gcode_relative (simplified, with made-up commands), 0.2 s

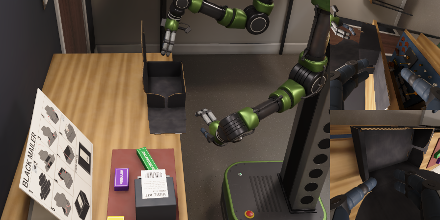R 570 -120 1034, 26 52 -82, -13 85 50, 29, tips 0 -24 145, 12 23 147, -12 23 147. L 439 218 926, 40 -87 -28, -20 22 -96, 55, tips 0 37 146, 12 -36 147, -12 -35 147. Base. Camera 640 1461 1974, -4 -78 -62, -100 4 1

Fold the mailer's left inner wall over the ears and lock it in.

T1 G91 G1 X0.2 Y-0.2 Z-17.1 A0.9 B0.7 C0.5 S30.0
T2 G91 G1 X5.2 Y0.1 Z-23.0 A-0.6 B0.0 C-0.1 S55.4
